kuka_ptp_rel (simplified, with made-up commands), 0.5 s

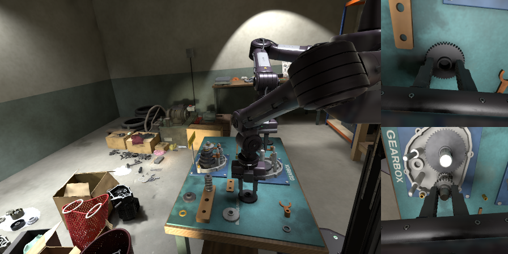R joints 105 14 -114 114 -65 5 91, 363 -18 101, 0 0 -100, 99 12 0, 21. L joints 98 41 -125 108 -59 -4 64, 425 194 23, 0 0 -100, -100 0 0, 36. Torso joints 760. Base. Camera 439 776 508, 27 -90 -35, -96 -25 -10

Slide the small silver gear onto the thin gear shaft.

R: PTP_REL {A1 -2.82, A2 -1.83, A3 -2.70, A4 -2.24, A5 1.91, A6 -2.89, A7 -0.75}
R: GRIP(11.6)
L: PTP_REL {A1 -0.13, A2 -0.03, A3 -0.06, A4 -0.06, A5 0.12, A6 -0.11, A7 -0.04}
SET_torso({t1 1.1})
